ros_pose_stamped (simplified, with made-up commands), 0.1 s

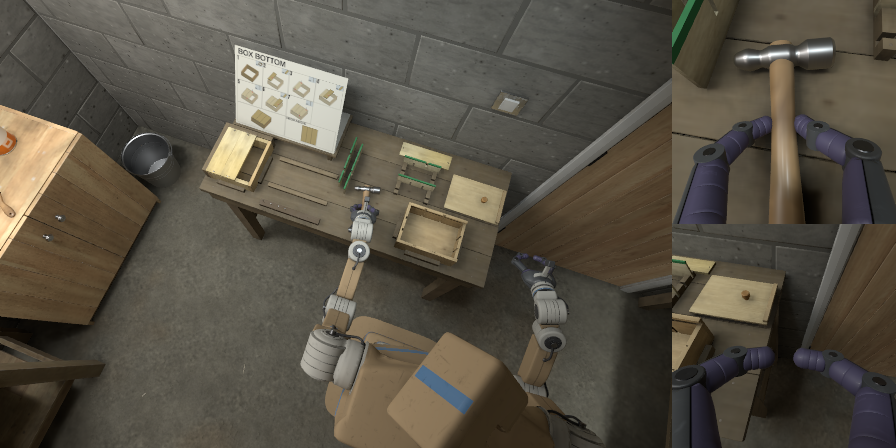R 520 -215 206, 81 11 -58, 14 -99 1, 15, tips 0 -16 130, 0 16 130. L 569 341 18, 65 13 -75, 19 -98 0, 16, tips 0 16 145, 0 -16 146. Base. Camera 47 253 1385, 29 12 -95, 34 -94 -1
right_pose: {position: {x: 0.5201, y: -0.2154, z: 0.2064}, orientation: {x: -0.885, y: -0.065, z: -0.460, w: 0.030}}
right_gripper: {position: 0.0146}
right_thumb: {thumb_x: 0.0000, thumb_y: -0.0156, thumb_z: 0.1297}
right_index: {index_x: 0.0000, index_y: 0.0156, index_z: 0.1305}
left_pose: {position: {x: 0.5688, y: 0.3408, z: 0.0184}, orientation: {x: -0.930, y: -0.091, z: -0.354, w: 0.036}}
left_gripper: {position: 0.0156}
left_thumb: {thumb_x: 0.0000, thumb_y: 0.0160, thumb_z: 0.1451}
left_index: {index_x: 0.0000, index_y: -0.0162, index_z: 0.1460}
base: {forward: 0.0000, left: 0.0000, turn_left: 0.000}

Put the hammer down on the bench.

right_pose: {position: {x: 0.5199, y: -0.2152, z: 0.2066}, orientation: {x: -0.885, y: -0.064, z: -0.460, w: 0.030}}
right_thumb: {thumb_x: 0.0000, thumb_y: -0.0155, thumb_z: 0.1296}
right_index: {index_x: 0.0000, index_y: 0.0157, index_z: 0.1304}
left_pose: {position: {x: 0.5700, y: 0.3396, z: 0.0276}, orientation: {x: -0.931, y: -0.079, z: -0.351, w: 0.067}}
left_gripper: {position: 0.0006}
left_thumb: {thumb_x: 0.0000, thumb_y: -0.0102, thumb_z: 0.1309}
left_index: {index_x: 0.0000, index_y: 0.0219, index_z: 0.1231}
base: {forward: 0.0000, left: -0.0001, turn_left: 0.000}
